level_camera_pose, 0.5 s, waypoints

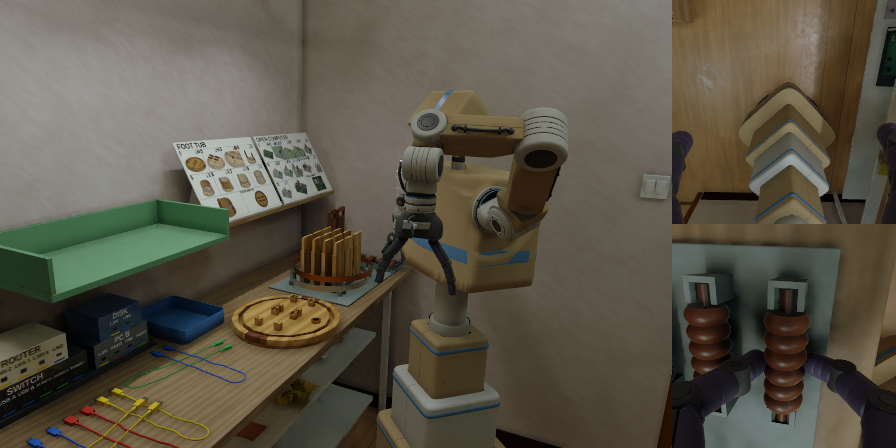R 265 683 2092, -15 98 8, 86 17 -48, 23, tips 0 -19 146, 0 20 146. L 165 340 923, 0 100 0, -92 0 39, 126, tips 0 75 146, 0 -74 147. Base. Camera 716, 1 24 97, 100 -2 0
R566671773485598508586517452023t500500500i500500500 L541585481500600500408500539126t500500500i500500500 B500500500

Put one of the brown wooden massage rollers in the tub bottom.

R562658765491600502589509456008t500515494i500478492
